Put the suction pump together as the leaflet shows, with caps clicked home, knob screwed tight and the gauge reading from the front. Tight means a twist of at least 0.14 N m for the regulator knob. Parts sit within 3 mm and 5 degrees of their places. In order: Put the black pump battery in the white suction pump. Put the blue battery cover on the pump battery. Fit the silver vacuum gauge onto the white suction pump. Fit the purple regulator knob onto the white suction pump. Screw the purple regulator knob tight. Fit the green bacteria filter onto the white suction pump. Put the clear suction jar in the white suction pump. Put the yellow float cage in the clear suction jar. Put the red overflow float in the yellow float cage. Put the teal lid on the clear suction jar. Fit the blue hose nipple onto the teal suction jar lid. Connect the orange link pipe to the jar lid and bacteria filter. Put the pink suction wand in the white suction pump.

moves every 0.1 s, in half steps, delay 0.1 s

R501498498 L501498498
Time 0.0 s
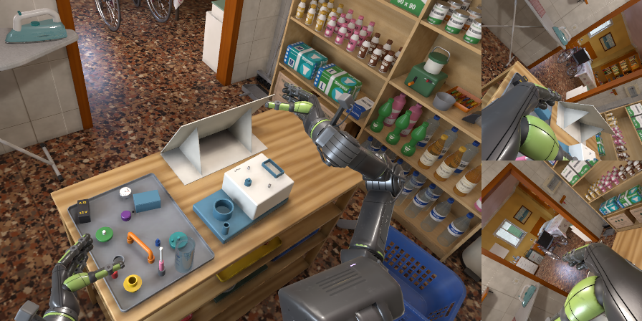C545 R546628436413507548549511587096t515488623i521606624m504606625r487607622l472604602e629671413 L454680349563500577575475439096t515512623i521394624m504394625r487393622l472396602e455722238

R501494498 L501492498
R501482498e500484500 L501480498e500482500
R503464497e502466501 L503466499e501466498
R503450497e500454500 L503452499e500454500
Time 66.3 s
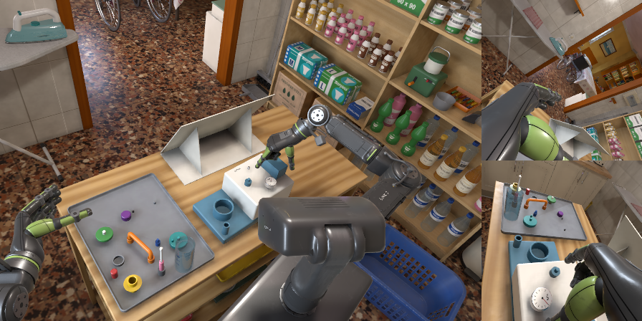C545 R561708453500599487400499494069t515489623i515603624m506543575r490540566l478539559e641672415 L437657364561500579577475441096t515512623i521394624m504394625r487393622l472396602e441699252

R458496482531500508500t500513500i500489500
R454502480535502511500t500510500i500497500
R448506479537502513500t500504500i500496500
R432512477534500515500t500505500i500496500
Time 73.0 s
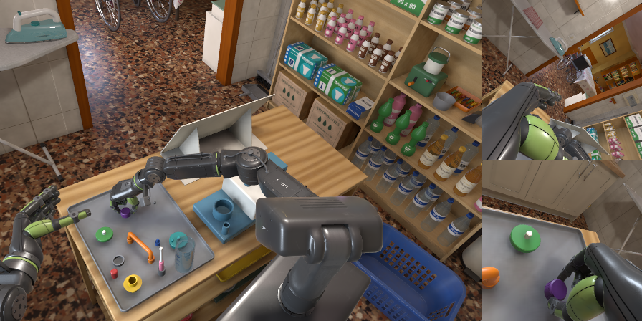C545 R443753429501600500400501497014t515525624i515566625m507544568r490540561l479540554e540684428 L436657363561500579577475441096t515512623i521394624m504394625r487393622l472396602e441699251

R504472501
Rm500500497r500501498l500501498
hold
R502498498
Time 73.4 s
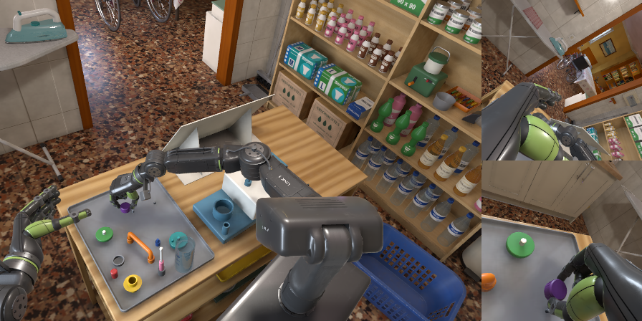C545 R443748429501600500400501497014t515525624i515566625m507544565r490541558l479540552e541681429 L437657363561500579577475441096t515512623i521394624m504394625r487393622l472396602e441699251

R504496501m500501499r500501499l500501499
R509486507502494502500
R516474516501488504500
R525468526507482511500m500501499r499501499l500501500
R531468528512478520500
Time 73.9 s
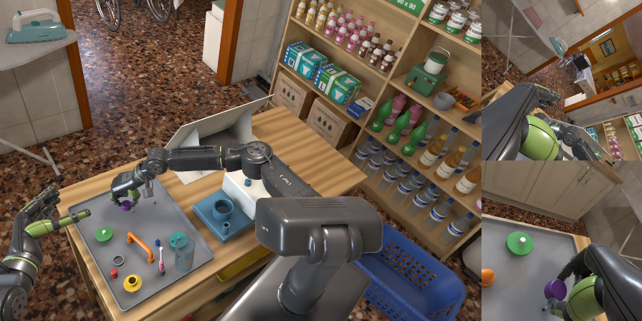C545 R444745431499600500400499493015t515525624i515566625m507545563r490542557l478541551e543681430 L436657363561499579577475441096t515512623i521394624m504394625r487393622l472396602e441699251

R536472531515476522500
R538472531517476522500e559504524
R540472534519476521500e556500522
R542472534520474519500
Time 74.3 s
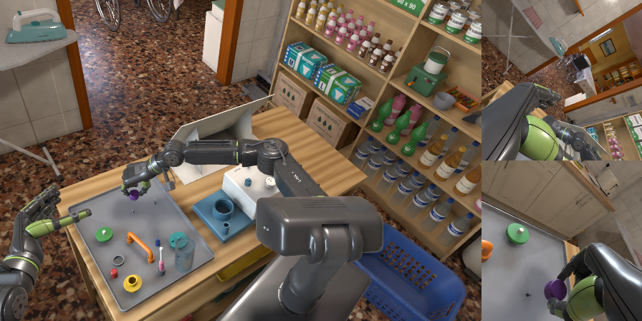C545 R450739438484598510404486475015t515525624i515566625m507545562r489543556l478542551e555681436 L437657363561500579577475441096t515512623i521394624m504394625r487393622l472396602e441699251

R548472537520472513500
R551466541519470507500
R557464544518470498500
R561464544515468492500
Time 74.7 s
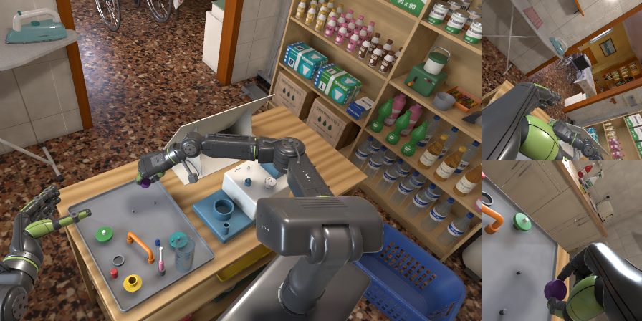C545 R459733446471594520413483454015t515525624i515566625m507545562r489543556l478542551e568682439 L437657363561500579577475441096t515512623i521394624m504394625r487393622l472396602e441699251

R563464543514466488500
R563464541514466486500e514474504
R567464539514468486500
R568464537514468486500
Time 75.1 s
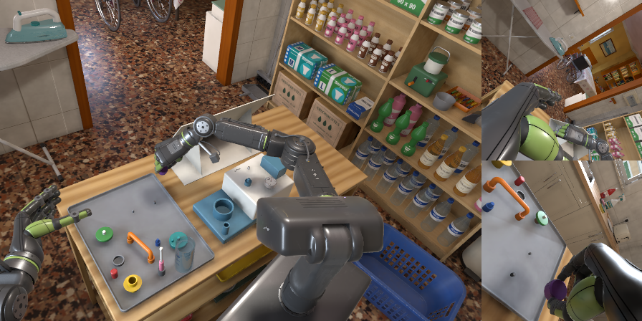C545 R472726456472593523426495433015t515525624i515566625m507545562r489543556l478542551e573679440 L437657363561500579577475441096t515512623i521394624m504394625r487393622l472396602e441699251

R570468534512468485500
R570468532512468485500
R573470530512468485500
R573472526510466483500
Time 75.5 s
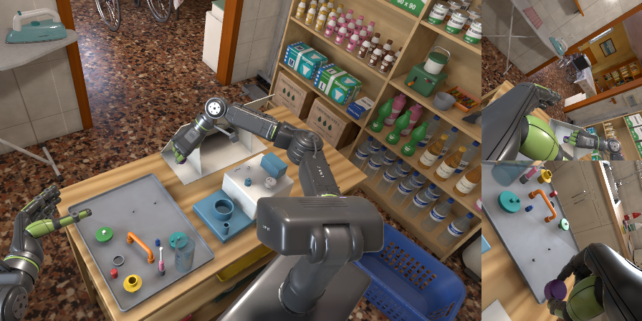C545 R487719463475593526444508417015t515525624i515566625m507545562r489543556l478542551e578674441 L437657363561500579577475441096t515512623i521394624m504394625r487393622l472396602e441699251

R573472524510466483500
R574474522510468483500e510474499
R576476518510468483500
R579480517510468483500
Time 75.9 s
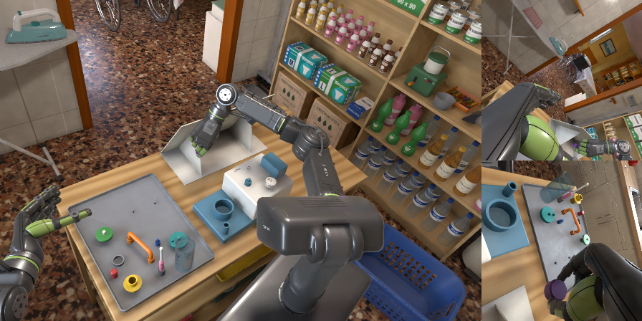C545 R503713469478594528468520407015t515525624i515566625m507545562r489543556l478542551e581670441 L437657363561500579577475441096t515512623i521394624m504394625r487393622l472396602e441699251

R577484512508468483500
R575486510507468481500
R572492506501468480500
R568496505493472479500
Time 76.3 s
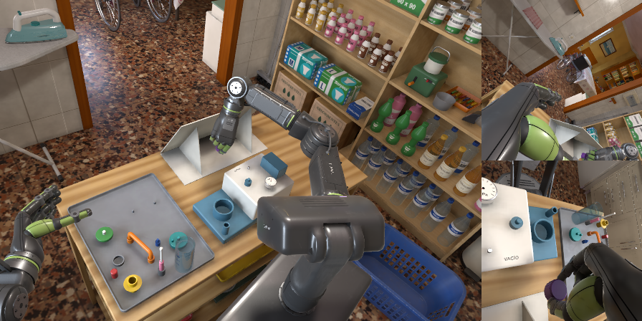C545 R519710472483594529494528404015t515525624i515566625m507545562r489543556l478542551e586667441 L437657363561500579577475441096t515512623i521394624m504394625r487393622l472396602e442698251

R560500504487474478500
R552504503483474480500e478492499
R546512500478476481500e474476497
R543516498478478483500e470464496
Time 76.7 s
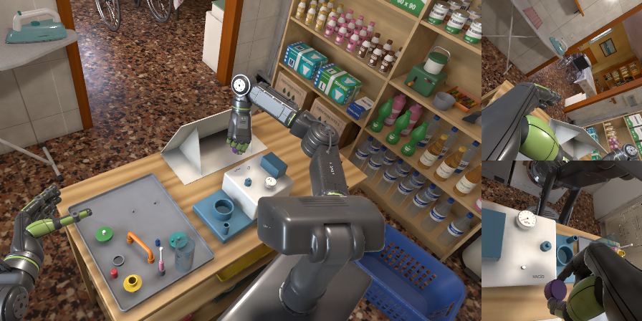C545 R533711473491598518518519403015t515525624i515566625m507545562r489543556l478542551e585666441 L437657363561500579577475441096t515512623i521394624m504394625r487393622l472396602e441698251

R543526498481480487500e476472497
R545542496483480490500e484494498
R535552495489486494500e492510501
R519548496496494497500e498520502
